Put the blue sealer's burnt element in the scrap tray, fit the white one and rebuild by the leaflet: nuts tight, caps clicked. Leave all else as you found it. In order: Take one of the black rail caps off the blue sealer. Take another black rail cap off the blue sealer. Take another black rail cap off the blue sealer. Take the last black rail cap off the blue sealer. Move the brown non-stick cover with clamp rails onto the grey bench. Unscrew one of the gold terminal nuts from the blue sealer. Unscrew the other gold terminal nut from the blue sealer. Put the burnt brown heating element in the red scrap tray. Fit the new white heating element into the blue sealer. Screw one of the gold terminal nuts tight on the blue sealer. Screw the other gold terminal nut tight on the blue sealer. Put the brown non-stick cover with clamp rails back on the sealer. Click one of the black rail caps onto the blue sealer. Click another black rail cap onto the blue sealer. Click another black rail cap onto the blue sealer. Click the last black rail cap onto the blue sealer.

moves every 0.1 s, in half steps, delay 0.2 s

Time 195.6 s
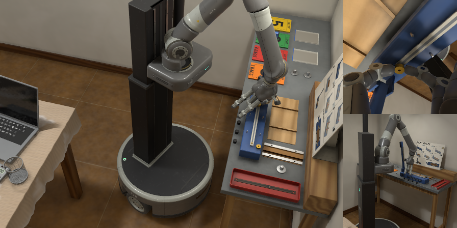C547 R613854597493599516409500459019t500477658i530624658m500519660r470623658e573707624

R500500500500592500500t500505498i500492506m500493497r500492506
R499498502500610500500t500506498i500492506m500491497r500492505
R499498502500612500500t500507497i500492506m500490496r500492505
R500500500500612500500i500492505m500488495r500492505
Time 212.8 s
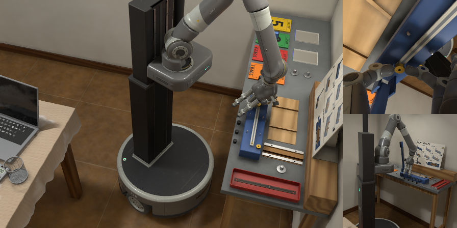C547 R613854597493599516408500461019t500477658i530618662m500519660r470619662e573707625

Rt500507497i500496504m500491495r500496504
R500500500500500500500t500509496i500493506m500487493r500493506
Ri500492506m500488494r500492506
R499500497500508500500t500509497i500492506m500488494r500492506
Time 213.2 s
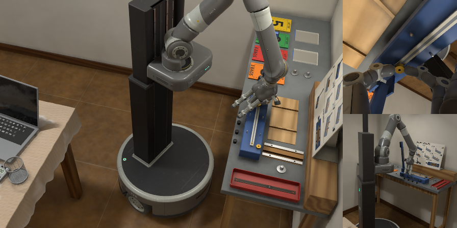C547 R613854597493599516409500459016t500478657i530621660m500518660r470621660e573707624

R498500499500548500500i500492506r500492506
R500500500500592500500i500492505m500488494r500492505
R499500502500612500500t500508496i500492505r500492505
R499500502500614500500i500493505r500493504
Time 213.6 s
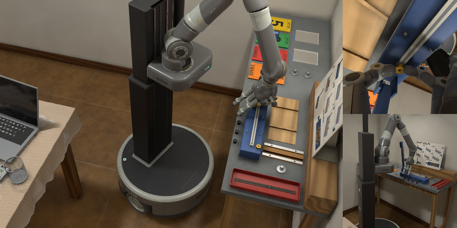C547 R614854597497599517401500483015t500480658i530612668m500518659r470612668e573707625

R499500502500612500500i500492504r500492504
R499500502498604499500t500506497i500495502m500491495r500495503
R499500502498562499500t500502499i500501499m500497499r500501499
R500500500500510500500t500499500i500506497m500501500r500505497
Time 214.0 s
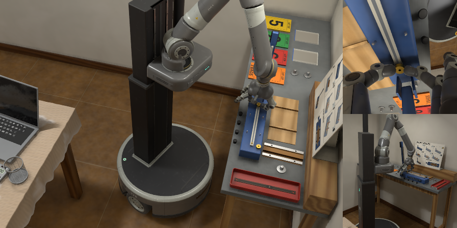C547 R614854597511598513424500565014t500480657i530601674m500518659r470602673e571705631

R500500500500452500500t500498500m500502500
R500500500500408500500t500498500m500502500
R500500500500388500500
R498500499502386501500t500499500
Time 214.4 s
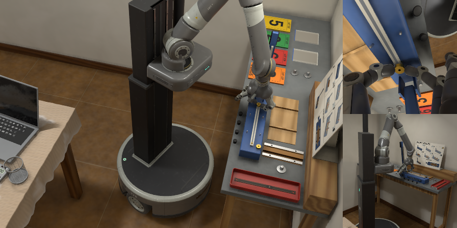C547 R614854597510599514419500559019t500477658i530606671m500520660r470605671e570705632

R500500500502386501500
R501500498500396500500t500505500i500519486m500496500r500519486
R501500498500438500500t500501500
Rm500499500
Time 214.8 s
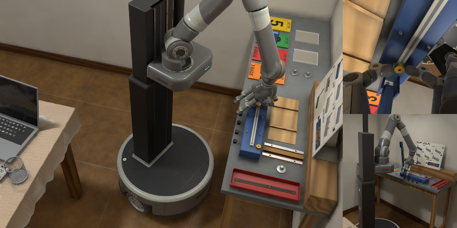C547 R614854597496598517403500475021t500476658i530607671m500520660r470606670e573706625

R498500499t500503498i500502498m500495497r500502498
R498500499500512500500t500507497i500495504m500491495r500494505
R500500500500550500500t500509496i500493506m500488494r500492506
R499500502500590500500t500508496i500492506r500492506
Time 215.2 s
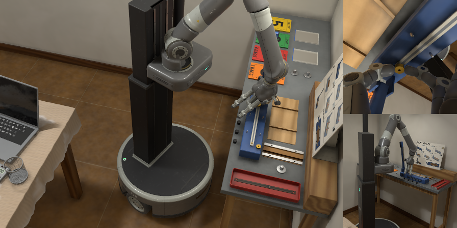C547 R613854597493598516408500460018t500477658i530622659m500519660r470622658e573707624

R499498502500610500500t500508496i500492506m500488494r500492506
R499498502500614500500i500492506r500492505
R499500502498614499500i500492505r500492505
R499500502498604499500t500506498i500495503m500491496r500495503
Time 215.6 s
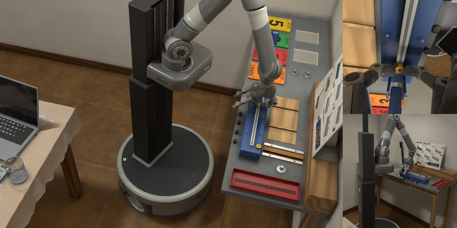C547 R614854597504598517404499527016t500479657i530613666m500518659r470613666e572706627

R499498502500562500500t500502499i500501499m500497499r500502499
R500498500500510500500t500499500i500506496m500501500r500505497
R500500500500452500500t500498500m500502500
R500500500500408500500
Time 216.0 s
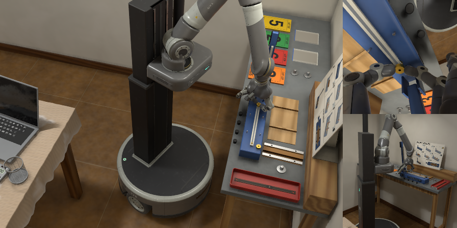C547 R614854597513599511436500577017t500478658i530609669m500519660r470608669e570705634

R500500500500388500500
R500500500500386500500
R500500500502388501500t500500499
R499500497502396501500t500501500i500512490m500496500r500513490
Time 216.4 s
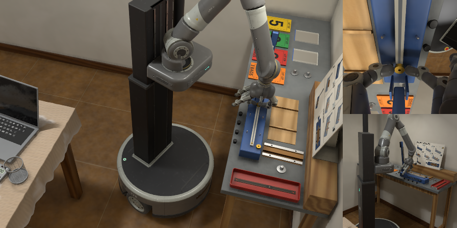C547 R614854597503599517402500518020t500477658i530613666m500520660r470612667e571706628

R499500497500436500500
Rm500495500
Rt500502500i500503498m500498499r500503498
Rt500506497i500497503m500494496r500495504
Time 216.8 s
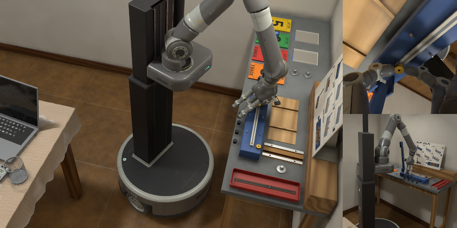C547 R613854597493599516409500458018t500477658i530622658m500518660r470623658e573707624

Rt500509496i500493506m500489494r500493506
Ri500493506m500488494r500493506
R500500500500508500500t500508496i500492506m500488494r500492506
R500500500500550500500t500508496i500492506m500488494r500492506
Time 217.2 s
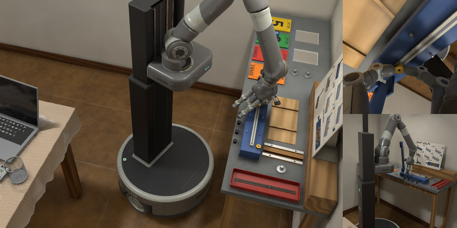C547 R613854597493599516409500459015t500478657i530620661m500517659r470619662e573707624

R499498502500592500500i500492506r500492506
R499498502500610500500t500508497i500492505r500492505
R499500502500614500500i500492505r500492505
R499500502500612500500i500493504
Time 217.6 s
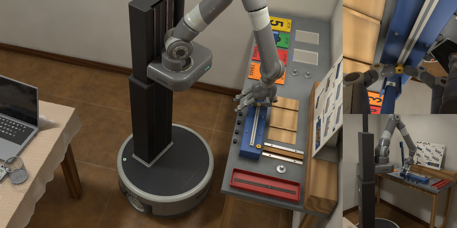C547 R614854597501598517400500505014t500479657i530611668m500517659r470610668e573706626

R500500500500604500500t500506498m500491496r500496502
R500500500500562500500t500502499i500501499m500497499r500501499
R500500500497510501500t500499500i500504498m500501500r500503498
R500500500499452502500t500498500m500502500r500504498
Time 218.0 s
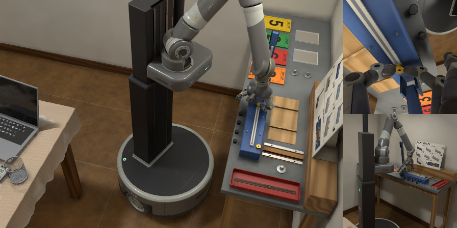C547 R614854597513598512434500575015t500479657i530603673m500517659r470603673e570705632

R500500500500408500500t500497500m500502500
R501500498501390498500
R500500500502386501500m500500499
R500500500502386501500
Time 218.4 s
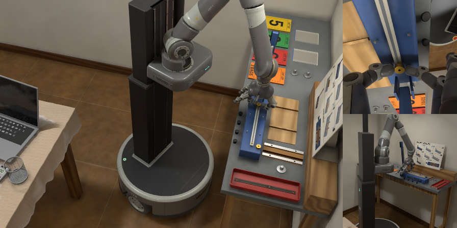C547 R614854597507599515408500540020t500476658i530608670m500520660r470607670e571705630

R501500498500396500500t500505500i500517487m500496500r500518486
R499500497500438500500m500500501
Rt500500501
Rt500502499i500503497m500496498r500503498
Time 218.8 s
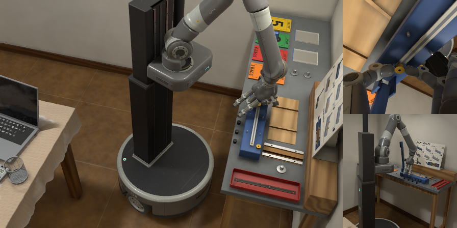C547 R614854597493599516408500462019t500477658i530616664m500520660r470616664e573707624

R497500501500512500500t500505497i500497503m500490495r500493506
R499500502500550500500t500508496i500492506m500487493
R499500502500590500500i500492506r500492506
R499500502500610500500t500508496i500492506m500488494r500492506
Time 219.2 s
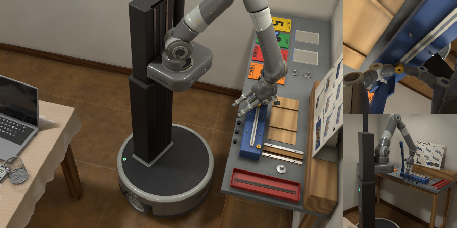C547 R613854597494599516406500466017t500478658i530621660m500518659r470620661e573707624

R499498502500614500500i500492505r500492506
R499498502498612499500i500492505r500492505
R501500503498604499500t500506497i500495503m500491496r500495503
R501500503500564500500t500502499i500502499m500497499r500502499
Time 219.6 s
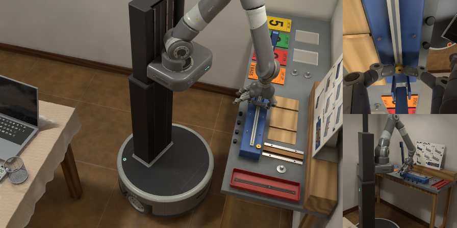C547 R614854597508599515412499547016t500479657i530610668m500518659r470611668e571706628

R500500500500512500500t500499500i500505497m500501500r500506496
R500500500500452500500t500498500i500505497m500502500
R500500500500406500500r500503498
R501500498500388500500r500505497
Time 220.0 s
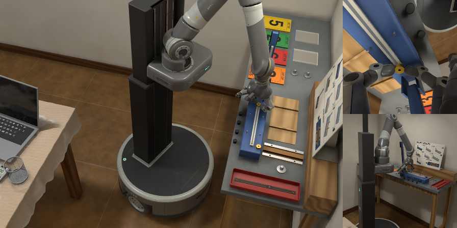C547 R614854597512599512431500572018t500477657i530611667m500519659r470611668e570705633

R501500498500386500500
R498498499502388501500
R499498497502396501500t500505501i500511491m500501501r500512490
R501500498500438500500
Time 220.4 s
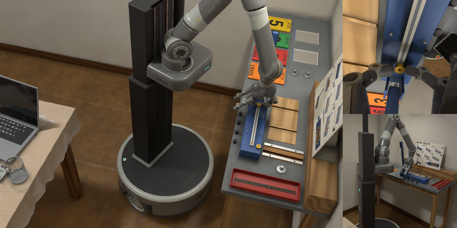C547 R614854597499599517400500496021t500476657i530613666m500520659r470613666e572706626

Rt500502500
Rt500502498i500502499m500495498r500501499
R497502501500510500500t500504497i500494505m500490495r500496503
R497502501500540500500t500507496i500493506m500487494r500493506
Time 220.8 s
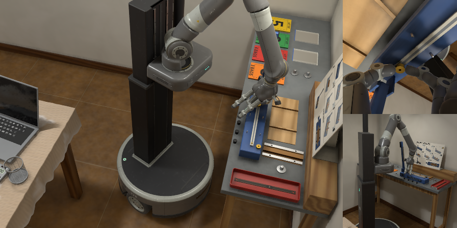C547 R614854597493599515409500459019t500479658i530623658m500521660r470624658e573707624

R497500501500566500500i500492506m500489495r500492506
R498498499500548500500t500508497i500492506r500492506
R500500500500518500500i500492506r500492506
R500500500t500508496i500492505r500492505
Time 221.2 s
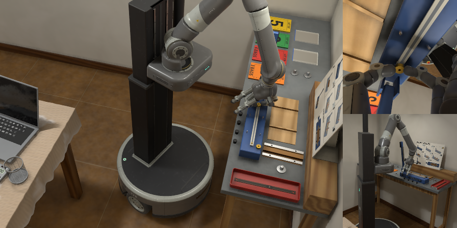C547 R613854597498599517401500489014t500479657i530616664m500517658r470616664e573706625

Ri500492505r500492505
R498500499500504500500t500508496i500492505m500489495r500492505
R498500499500522500500t500509495i500492505m500488494r500492505
R498500499500544500500r500493504
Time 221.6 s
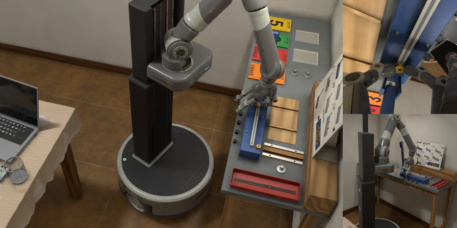C547 R614854597498599517400500493014t500480657i530606671m500517659r470606670e572706625

R500500500500554500500
R500500500500552500500
R500500500500532500500
Rt500508496m500489495r500498501
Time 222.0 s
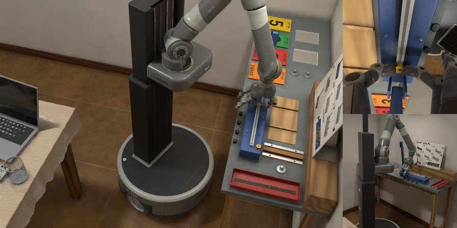C547 R614854597504599517403499525014t500480657i530599675m500518659r470599675e572706627

Rm500487494
hold
R498500499500504500500
R500500500500524500500
R500502500500546500500
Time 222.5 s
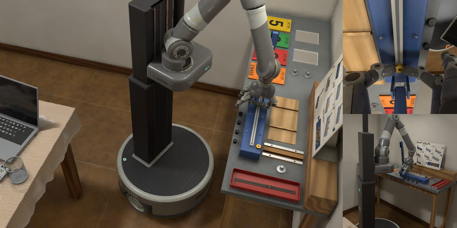C547 R614854597505599516406499533014t500480657i530599675m500518659r470597676e571705628

R499500502498554499500
R500502500498552499500
R499502502500532500500
hold
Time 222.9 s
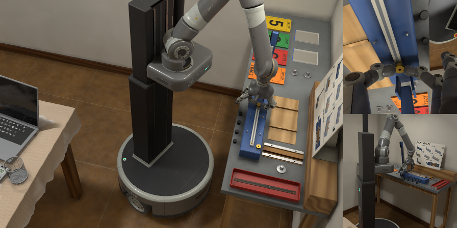C547 R614854597510599514418500558015t500480657i530599675m500518659r470597676e570705631

hold
Rt500506497m500490495
R502504504500490500500t500502499m500496499
R502504504500450500500t500499500m500501500
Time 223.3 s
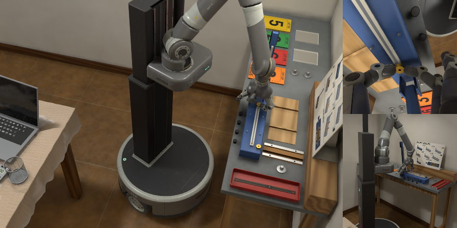C547 R614854597512599512428500569015t500480657i530599675m500518659r470597676e570705632

R502502504502408501500t500498500m500502500
R502504501502388501500t500498500m500502500
R500502500500392500500t500501501i500525482m500498500r500527481
R498500499500436500500t500505499i500521486m500492497r500523485
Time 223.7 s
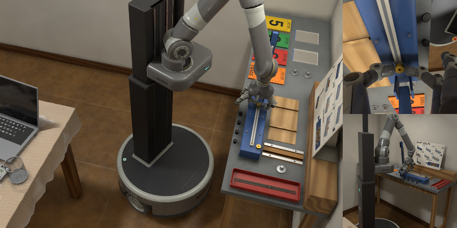C547 R614854597507599516408500539017t500478657i530599675m500519659r470597676e571705629

Rt500509497i500508494m500486494r500510494
R500500500t500510495i500492505m500485492r500492505
R498500499500506500500t500510495i500492506m500486493r500492506
R498500499500524500500i500492505r500492505
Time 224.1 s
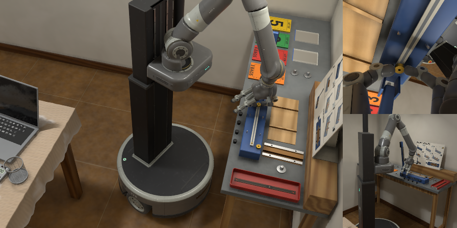C547 R614854597498599517401500489016t500478657i530617663m500518659r470618663e572706625

R498500499500544500500i500492505r500492505
R498500499500554500500i500492505r500492505
R499500502500550500500t500509496i500492505r500492505
R499500502500530500500
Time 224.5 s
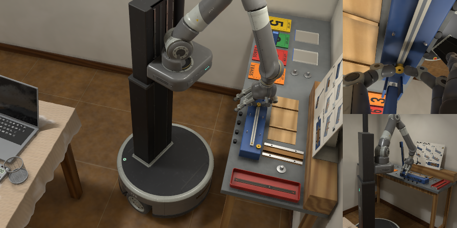C547 R614854597501599517400500507015t500479657i530606671m500518659r470606670e572706626

R499500502500510500500
R500502500
hold
Rt500507497m500491496
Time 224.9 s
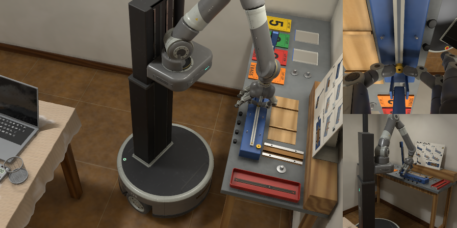C547 R614854597505599516405500531013t500480657i530598675m500517659r470599675e571705628

Rt500502499m500497499
R500502500500498500500t500499500m500501500
Rt500498500m500502500
R500502500500500500500t500497500m500503500
Rt500496500m500503500
hold
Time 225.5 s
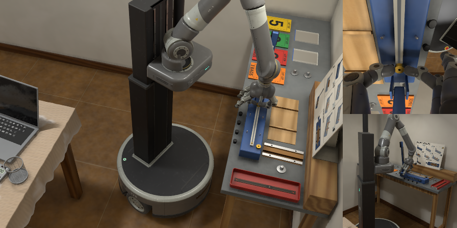C547 R614854597505599516405500530017t500478657i530598675m500519659r470599675e571705628

Ri500502499m500502500r500502499
Ri500514492r500514492
R500498500t500498501i500516491m500503501r500515491
R499486497i500513491r500512492
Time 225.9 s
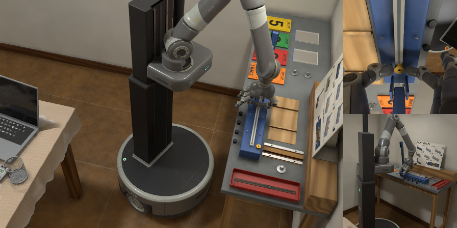C547 R614854597505599516405500530023t500475657i530599675m500522659r470600675e571705628

R498476489500498500500t500499501i500508494r500507495
R496480466500488500500i500506495r500505496
R493490441499476502500i500506495r500512490
R491496425496458502500i500505496
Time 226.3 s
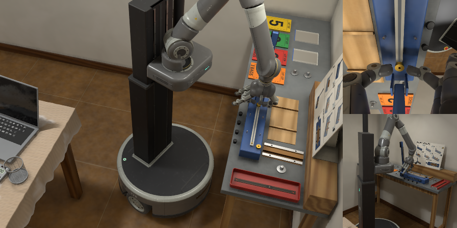C547 R613851595505599516404500528027t500473658i530613667m500524660r470614666e569704628

R491498422494444501500i500505496
R491498425493436500500
R491498425492432497500i500505496
R491500430492428497500i500505496
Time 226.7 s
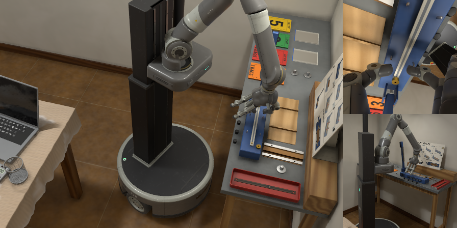C547 R611850579499599514400500493027t500473658i530616665m500524660r470624658e572706620

R490500431492428497500i500505496
R491500432493430496500i500505495
R490500431493430496500i500504496
R490500427494430494500i500504496
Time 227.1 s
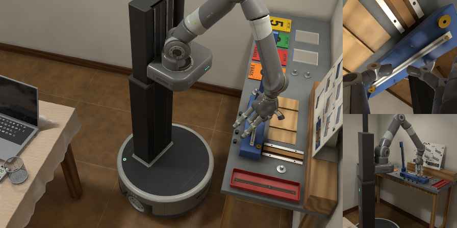C547 R609850563495600507419500442027t500473658i530621661m500524660r470625657e572707611

R489500426496434495500i500503497
R488500423496440495500
R490500424497450493500
R491504437499470494500i500503497
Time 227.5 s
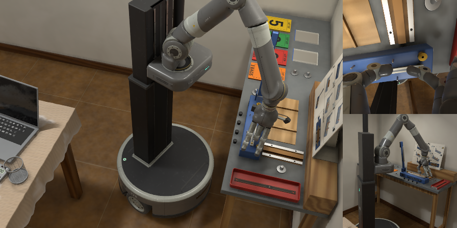C547 R607850547497600501459500409027t500473658i530620661m500524660r470625657e570707601

R493508455499488497500i500503497
R497506479i500503497
R499502494i500503497
hold
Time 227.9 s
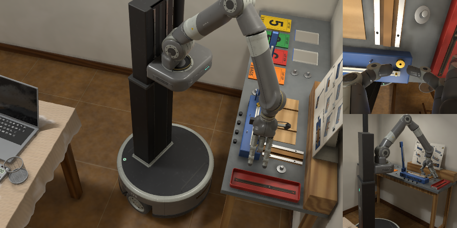C547 R605851535500600500478500402027t500473658i530617663m500524660r470625657e568710591

Ri500505496
R500502500
R499512502i500506495
R499522502499500502500i500505496
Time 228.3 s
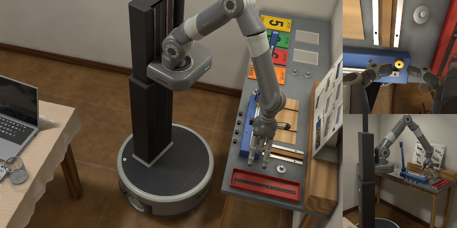C547 R605851534500600500478500403027t500473658i530617663m500524660r470625657e568710591

R500526500i500505496
R500526500t500504500m500496500
R500516500500498500500t500505500m500495500
Rt500505500m500495500
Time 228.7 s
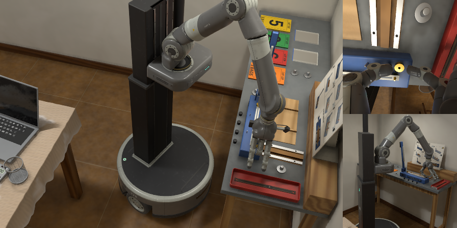C547 R605856535499600500477499403027t500473658i530623658m500524660r470625657e570712590

Rt500504500m500495500
R500500500500504500500t500499500m500499500
R500500500500502500500t500500499i500501499m500497498r500499500
Rt500502497i500497502m500494496r500496504
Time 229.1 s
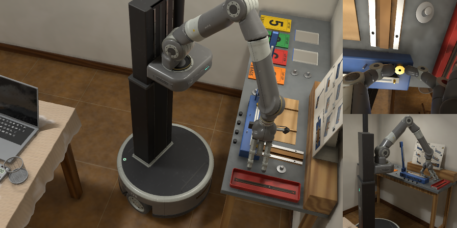C547 R605857535499600500478499402018t500478658i530623659m500519660r470625657e571713589

Rt500505497i500493506m500491496r500492507
Ri500492506r500492507
Rt500505498i500494505m500492497r500491507
Rt500506498i500495504r500493505
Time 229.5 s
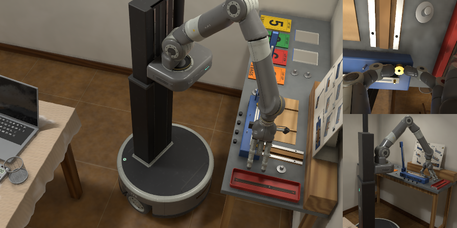C547 R605857535499600500478499403016t500478657i530616665m500517659r470618663e571713589

R500496500i500493505m500492497r500494504
R498484499500496500500i500496502
R498474499500490500500i500498501m500491496r500496502
R499474502500470500500r500496502
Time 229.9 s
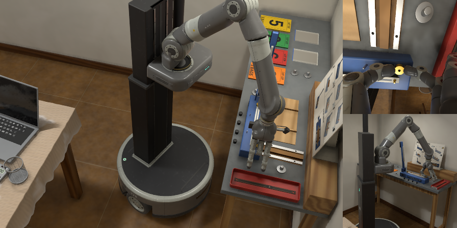C547 R605857535499600500478499402015t500479657i530608670m500517660r470609670e571713589

R499480502500444500500r500495503
R496486502500424500500r500494503
R496486502502412501500
R493488503502408501500
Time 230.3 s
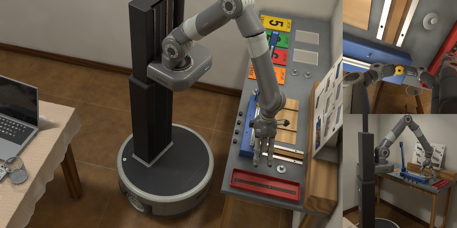C547 R605852535499600499509499400015t500479657i530603673m500517660r470604672e567710589

R492490505502408501500r500496502
R491492506502408501500
R491496506502408501500
R488498507500406500500
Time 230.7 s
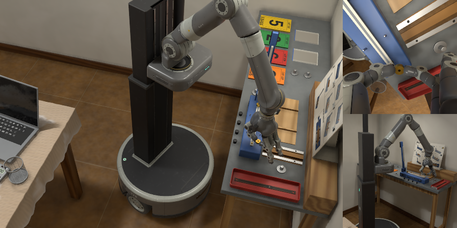C547 R603849536499600500572500431015t500479657i530603673m500517660r470598675e560707585

R487500508501408498500
R487500508502412501500
R487500508502420501500
R488506507502440501500
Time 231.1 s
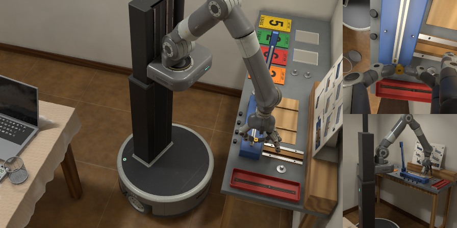C547 R601849537500600499600500495015t500479657i530603673m500517660r470597676e553705582

R488510507500462500500
R495506504500482500500
R499502502
R500500500500500500500
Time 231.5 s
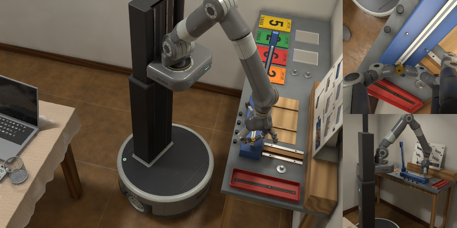C547 R599850539499600500594501535015t500479657i530603673m500517660r470597676e550705579

hold
R500500500t500506498m500489495r500499500
R500504500t500507497m500487494
R498510499r500499500
R498512499t500508496r500499500
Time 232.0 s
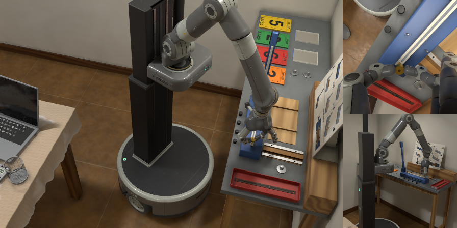C547 R599850539499600500593501536015t500479657i530603673m500517660r470596676e550705579

R500512500m500487493
R500510500
R500510500
hold
